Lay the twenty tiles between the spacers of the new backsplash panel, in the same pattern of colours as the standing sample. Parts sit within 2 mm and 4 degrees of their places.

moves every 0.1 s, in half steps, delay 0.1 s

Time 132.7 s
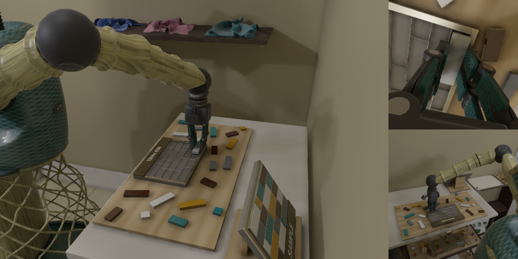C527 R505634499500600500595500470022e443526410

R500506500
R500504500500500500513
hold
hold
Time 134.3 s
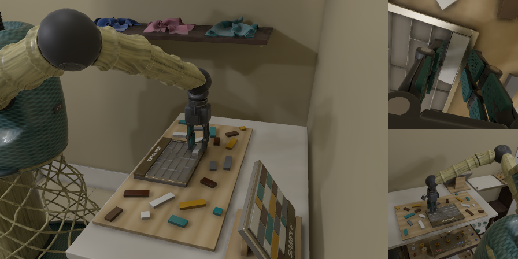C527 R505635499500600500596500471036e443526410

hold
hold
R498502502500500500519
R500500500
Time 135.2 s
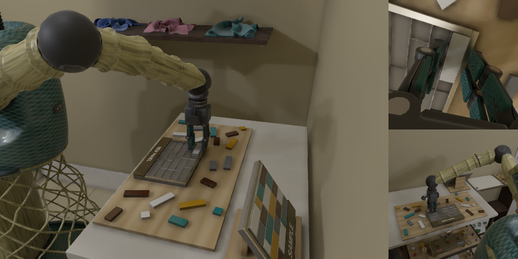C527 R505635499500600500596500471036e443527410

R503470504
R514474518500494500500
R532486534500488500500e521510530
R557496560500480500500e540528557
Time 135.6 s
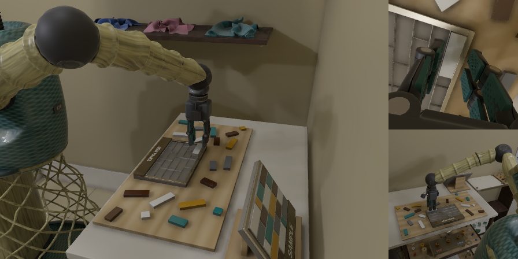C527 R507630501500600500596500473036e443525411

R580500581500472500500e552536581
R587502592500468500500e555540597
R587500594500466498500e549540600
R589500592500466498500e544544603
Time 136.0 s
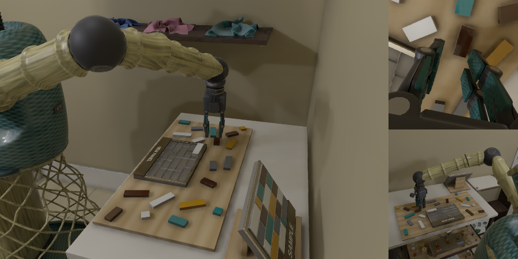C527 R522630517499600500600501492036e454532427

R589500592502468498500e540550606
R584502591502470498500e535552607
R578504582500472498500e529554608
R558512562499478496500
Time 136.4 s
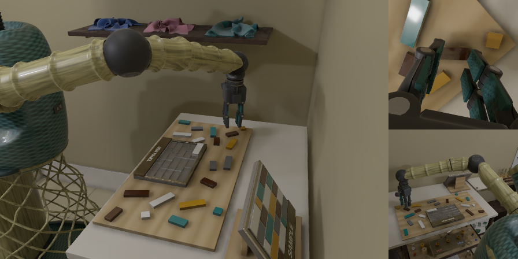C527 R542630536498600500599501516036e463543450

R536520537501486496500
R518514517
R507504503500498498500
hold
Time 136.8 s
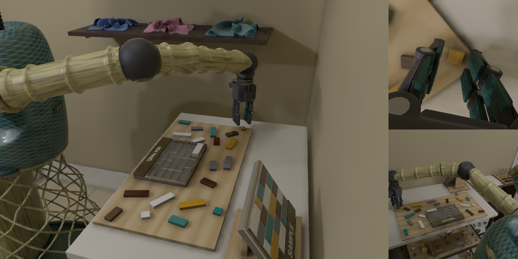C527 R551633545499600500596501527036e466551464

hold
R502520500
R506538499500502500500
R506534499
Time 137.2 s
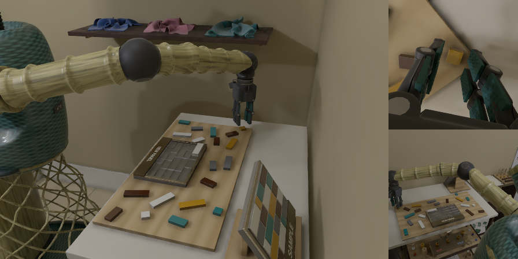C527 R551634545500600500596500528036e466551464

R502516500
R498506498
hold
hold
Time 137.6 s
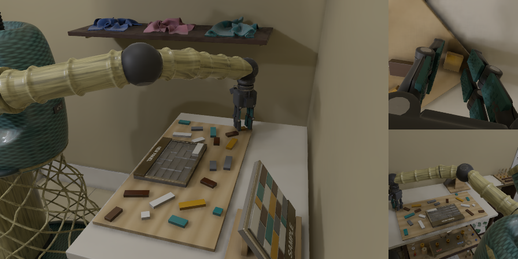C527 R552639545500600500596500527036e467554465

R500500502500500500482
hold
hold
hold
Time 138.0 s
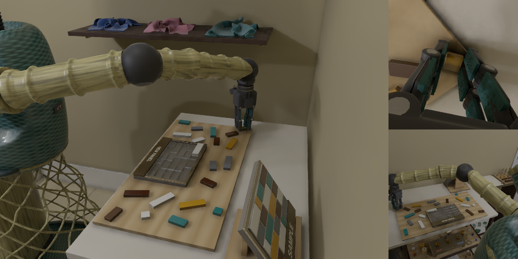C527 R552639545500600500596500527022e467554465

hold
hold
R500476500e496492493
R497454496500502500500e496480489
R486452482500506500500
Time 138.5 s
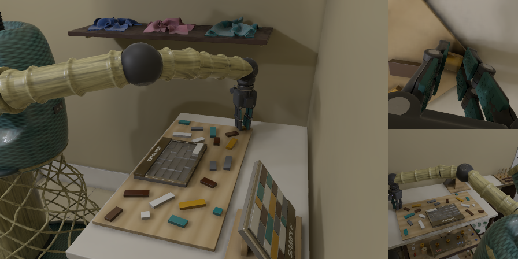C527 R552638545500600500596500527022e467553464

R470468465500510500500
R450482437500516500500
R429494415500522502500e473452389
R419496405500526502500e467456380
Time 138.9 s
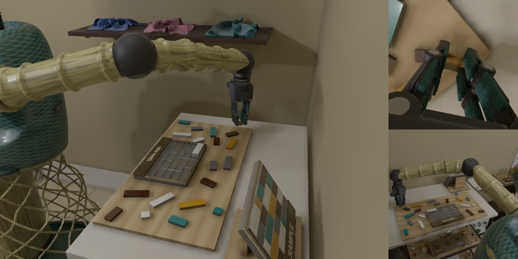C527 R545630538501600499598500519022e464544454

R418498403500528502500e462458385
R419500405500526502500e457460392
R419500406500526502500e453462400
R419500404498526502500e449466404
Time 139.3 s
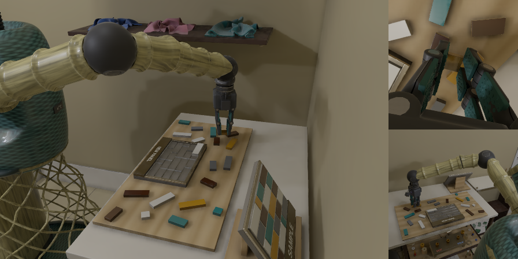C527 R528630517501600500600499500022e455534428

R419498404499526504500e444466407
R424500408499526504500e443472412
R429500415498524502500e444480420
R448510437500518502500
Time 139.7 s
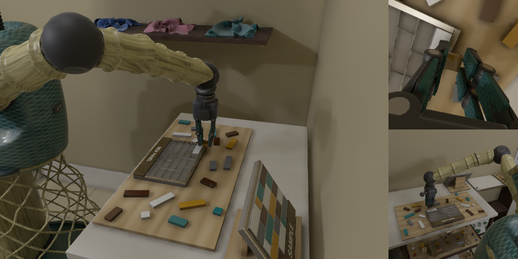C527 R510630497500600500598500480022e443527408

R465518460500512502500
R484514483
R495506495
R500502500498500500500
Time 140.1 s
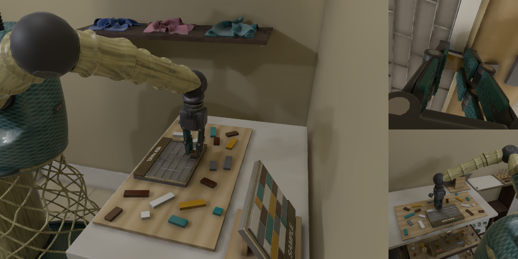C527 R502633487500600501596500471022e436526399

hold
hold
hold
R498504500
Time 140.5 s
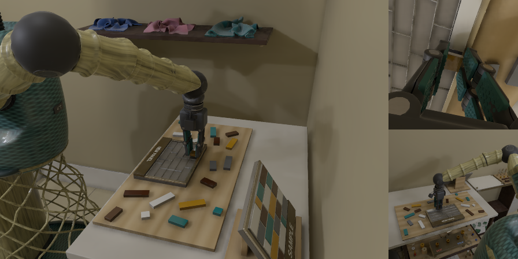C527 R502633487500600500596500471022e436526399

R498508500
R498508500
R500506500
hold
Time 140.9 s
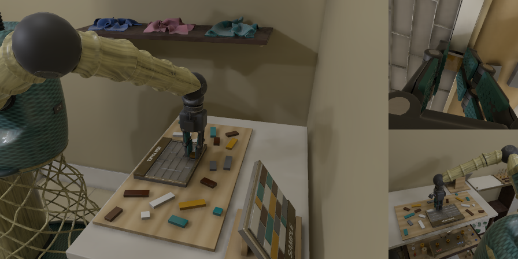C527 R501634487500600500596500471022e437526399

R500500502500500500513
hold
hold
R500500500
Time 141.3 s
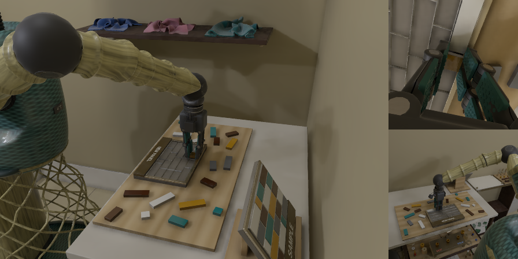C527 R501635487500600500596500471022e437526400

hold
hold
hold
hold
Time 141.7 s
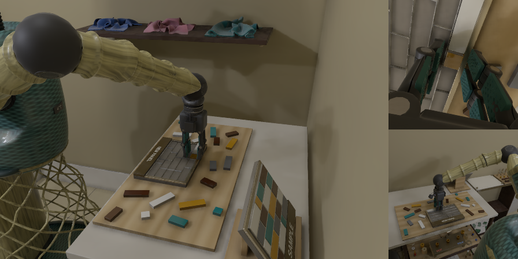C527 R502635487500600500596500471035e437526400

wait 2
R500484500
R500470498500498500500e490492492
R496474480500490500500e483498477
R493488457500476500500e475506460
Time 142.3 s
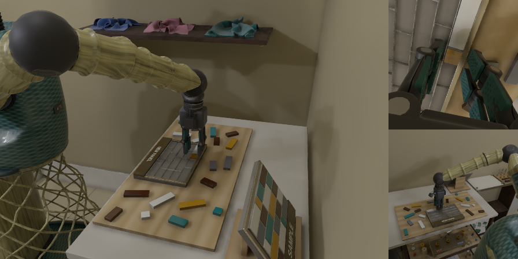C527 R501631486500600500596500472035e436525399

R492496420500458500500e458516433
R488498392500442500500e441526412
R483498379500436500500e431532406
R483500379500436500500e429532413
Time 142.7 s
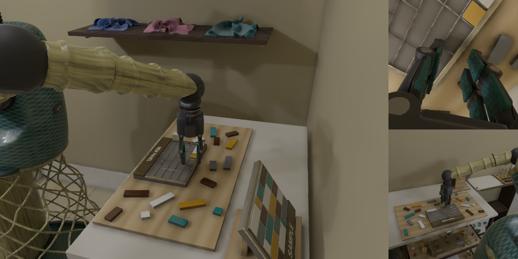C527 R499630467500600500600500507035e427529385

R485500380500434500500e426532417
R485500380500434500500e425534424
R483500379500434500500e425534432
R483500381498436500500e426534438
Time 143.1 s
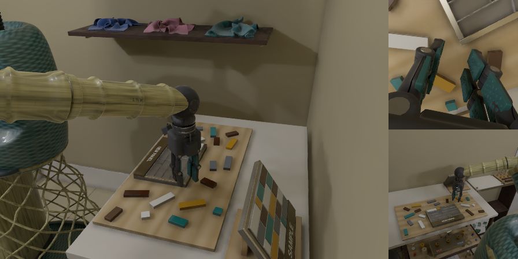C527 R495630441500600501584499554035e410536367

R485498387498438500500e429534445
R487502397500442500500
R492512422500456500500
R494520452498472500500
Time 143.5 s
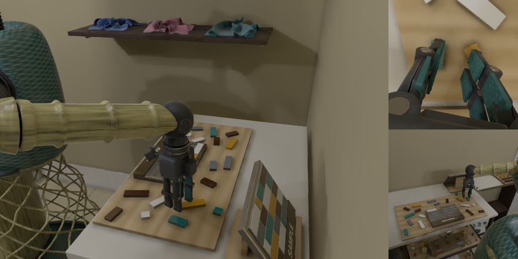C527 R491630417500600501553499585035e394544355

R498516480
R499504496498496500500
hold
hold
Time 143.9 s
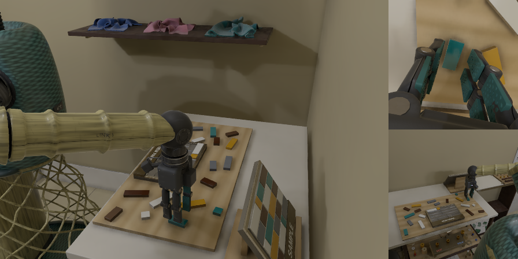C527 R491633412500600500545500589035e391546353

R500518502
R500534500
R502530500
R500516502e502512498
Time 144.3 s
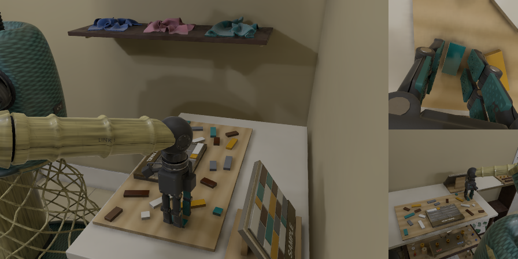C527 R491638412500600500545500589035e392547353

R498506502
hold
hold
R500500502500500500482
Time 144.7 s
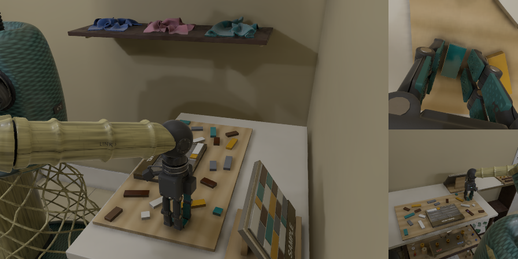C527 R491639412500600500545500589036e392548353

hold
hold
hold
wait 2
R500476500
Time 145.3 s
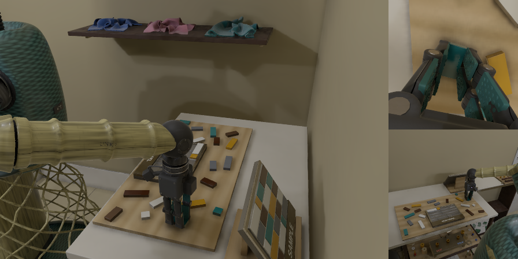C527 R491639412500600500545500589022e392548353

R501454504500502500500
R500452520500512500500
R502466540500524500500
R508484570498542500500e538478525
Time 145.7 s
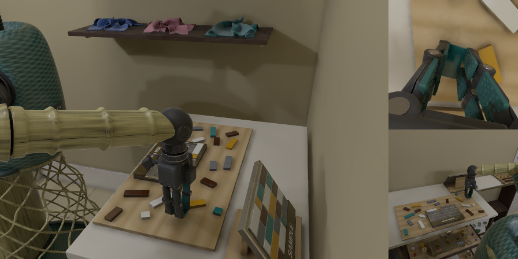C527 R491631415500600500551500586022e391545353

R512494596498558500500e560472541
R512500608500564500500e565470548
R511498610502564500500e564470552
R508498609500566500500e565470556
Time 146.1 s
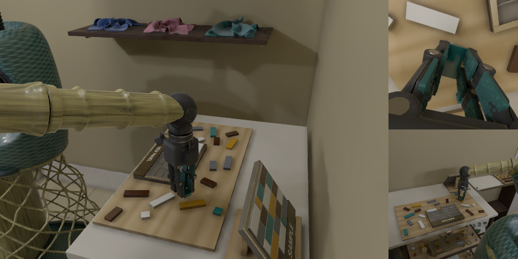C527 R494630435500600500582500557022e403539361

R510498606500566500500e564470560
R510500606500566500500e562470565
R510498606502564500500e561470569
R511498602502562500500e557470570
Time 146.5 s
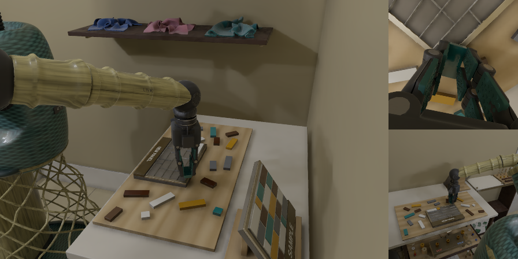C527 R496630458500600499599500511022e417532375

R509500594500558500500e553474569
R506510570500544500500e540486553
R505518544500528500500e528496535
R502514518502512500500
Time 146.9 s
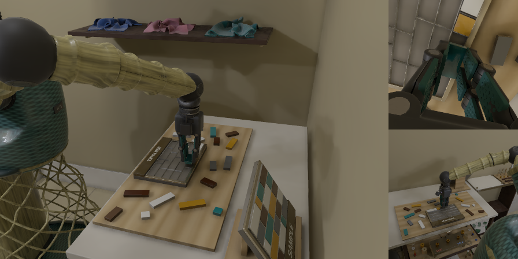C527 R499632476500600499597500474022e429527389

hold
hold
hold
hold
hold
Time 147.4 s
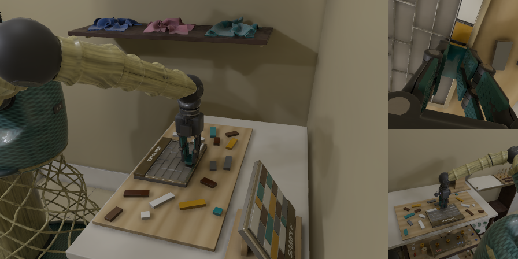C527 R499633478500600500596500471022e431527391

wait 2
R500506502500502500500
R500512502
R500514500
R500512500
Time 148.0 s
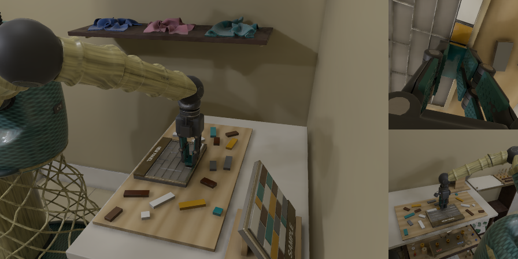C527 R499634478500600501596500470022e431528391

R498506500
R498502500498500500513
hold
hold
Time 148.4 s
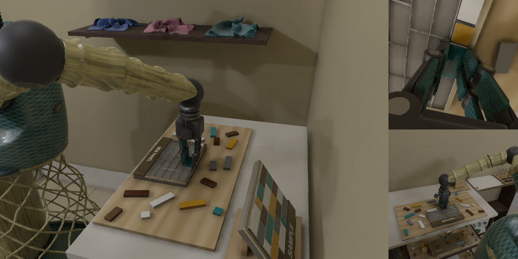C527 R499636478500600500595500470023e432528391

hold
hold
hold
R500484502
R498470498500502500500
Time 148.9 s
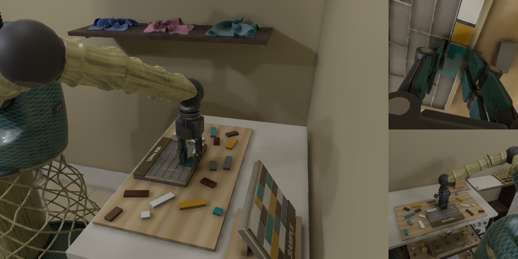C527 R499636478499600500595500470035e432528392

R487470488500514500500e478488482
R470478476500528500500e467488470
R449488453500546500500e450480455
R431496435500564500500e433476444
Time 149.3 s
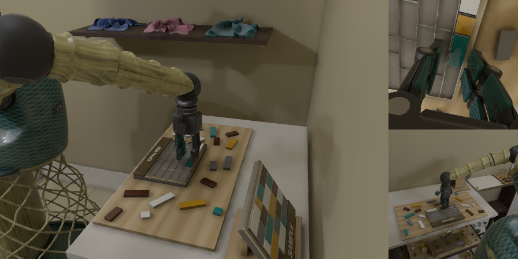C527 R496630475500600500592500460035e427525388

R422498428500572500500e422480439
R422498428500572500500e421484443
R422500430498572502500e418488441
R422500428498572502500e414494442
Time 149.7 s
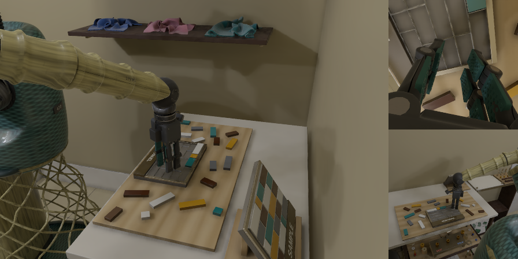C527 R480630460501600501561500420035e411521376

R424498430498570502500e413498445
R430500437498564502500e418504450
R447512454498548502500e444510465
R467522470498532502500
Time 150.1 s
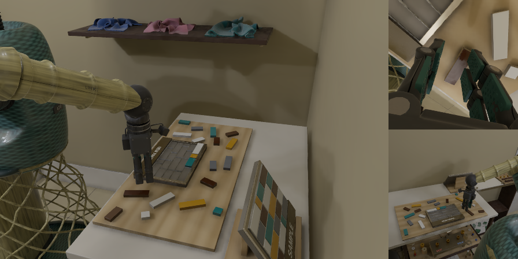C527 R463630446500600501513501401035e392521364

R487516486498516500500
R497504496498504500500
hold
hold
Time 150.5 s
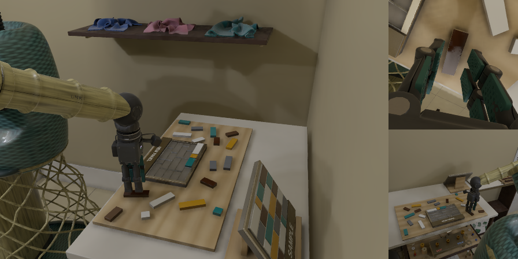C527 R459633441500600500498500400035e387522361

R500518502
R502534500500498500500
R502532500
R500518502
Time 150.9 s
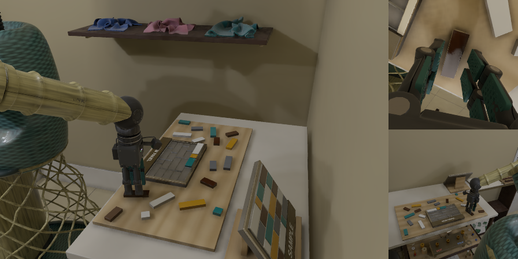C527 R459637441500600500499500400035e389523361

R500506502
hold
hold
R500500500500500500482
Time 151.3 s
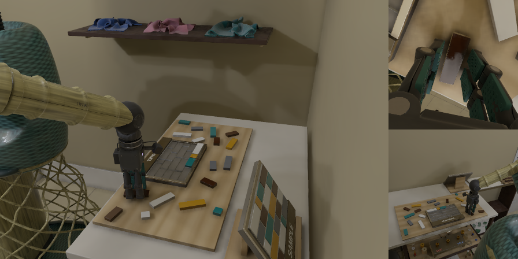C527 R459639441500600500499500400035e391523362

hold
hold
hold
hold
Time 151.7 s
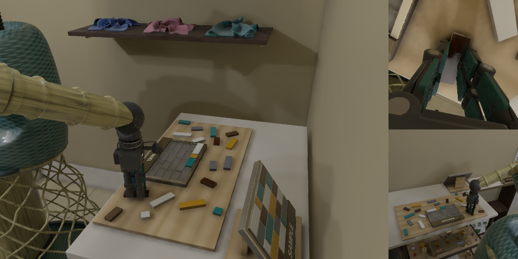C527 R459639441500600500499500400022e391523362

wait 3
R498476502e489498496
R501454504500498500500e480492494
R512454508500488500500
R526466515500474500500
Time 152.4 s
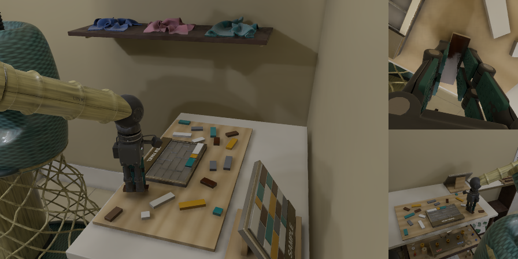C527 R459633442500600500501500400022e388523361

R546482527500454500500
R561496538500436500500e562500534
R568500543500428500500e569508537
R568500543502428500500e565512536
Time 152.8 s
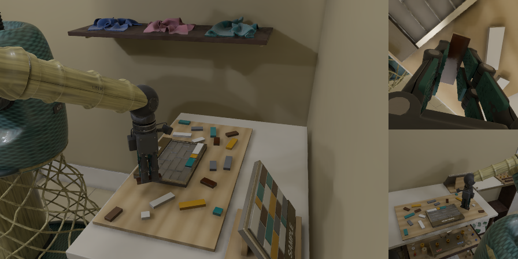C527 R470630448499600500539500408022e396521366

R566500541502428498500e560512534
R566500541502428498500e558514535
R564500542502430498500e556516535
R559502539502436498500e552518534
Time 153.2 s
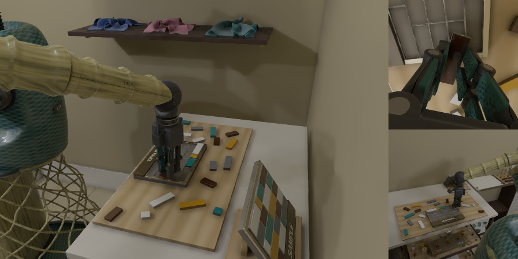C527 R485630457499600500581501441022e410523374

R545510528500452498500e540518524
R528516517500470498500
R514512507502486498500
hold
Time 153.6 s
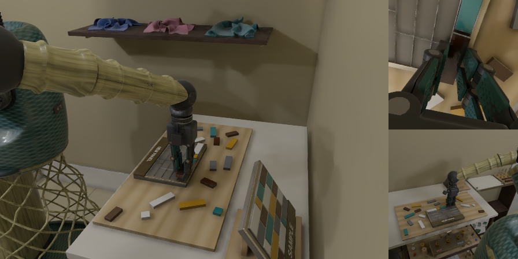C527 R494632462500600500595500469022e420527380

R498500500500500500500
hold
hold
R500508500500498500500
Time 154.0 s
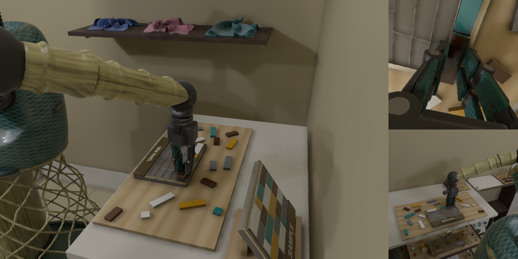C527 R494633462500600500595500470022e420527380

R500514500
R500514502
R500510502
R500506500
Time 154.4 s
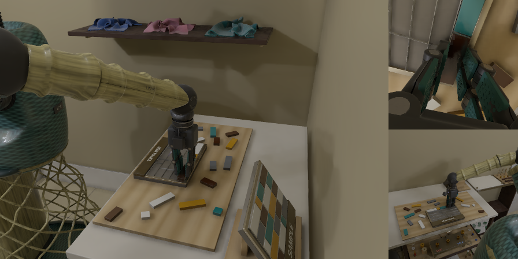C527 R494635462500600500596500471022e421528380

R498504500500500500513
hold
hold
hold
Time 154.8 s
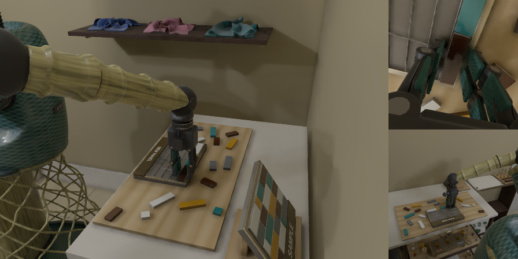C527 R494636462500600500596500471036e421528380

hold
hold
R500484502
R500468498
R493468485500496500500e478494484
